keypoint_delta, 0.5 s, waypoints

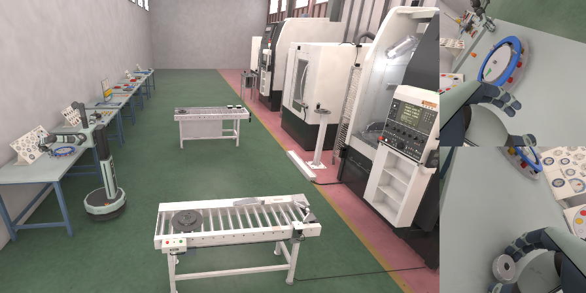R -1946 1443 3441, 0 100 -1, -55 0 -84, 41, tips 12 12 104, 20 66 106, 5 66 105, -8 34 55. L -1951 1336 2652, 0 100 0, 13 0 -99, 35, tips 12 -16 104, 20 -63 105, 5 -63 105, -8 -34 55. Base. Camera 2307, 1 41 91, 100 -1 0

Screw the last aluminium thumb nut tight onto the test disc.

R500501499485500475517501525t501515499i499489499m500490499r500500499 L500500500501499496500499505t500501500i500500499m500500499r500500500 B500500500
